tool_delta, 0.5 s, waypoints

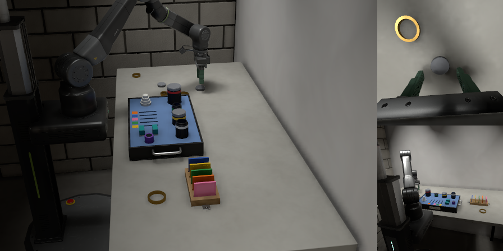R 49 845 1997, 0 100 0, -12 0 99, 67. Base. Camera 903, 0 49 87, 100 1 0

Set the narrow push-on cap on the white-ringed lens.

R501499542500500500500 B500500500
